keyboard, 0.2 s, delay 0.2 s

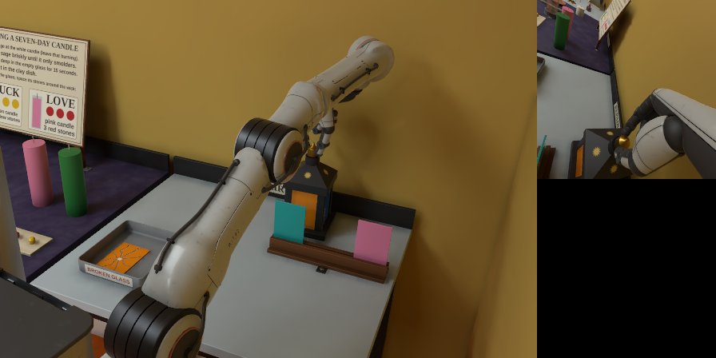R 139 569 1312, -1 100 -1, -60 0 80, 9, tips 21 45 176, 23 89 178, 8 62 104, -14 57 92, -30 56 83. Base. Camera 1667, 2 45 89, 100 -4 0

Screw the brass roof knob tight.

> f1 e12 x9 middle 0 0 -2 ring 0 1 -3 little 0 0 -2
